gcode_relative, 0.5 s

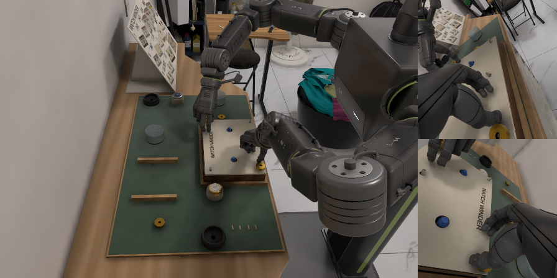R 488 -110 887, 0 0 -100, 34 94 0, 39, tips 14 10 105, 21 61 105, 5 62 105, -9 34 56, -18 33 50. L 361 29 887, 0 0 -100, -34 94 0, 31, tips 13 -18 104, 20 -62 105, 5 -62 105, -8 -34 55, -18 -32 50. Base. Camera 552 685 1539, -6 -74 -67, -100 6 3

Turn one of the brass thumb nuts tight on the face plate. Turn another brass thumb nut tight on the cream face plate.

T1 G91 G1 X22.7 Y-21.6 Z0.0 A0.0 B0.0 C0.0 S30.0
T1 M100 (thumb) -0.6 2.1 -0.5
T2 G91 G1 X15.6 Y26.9 Z-0.9 A0.0 B0.0 C0.0 S35.2
T2 M100 (thumb) -1.2 3.4 -0.2
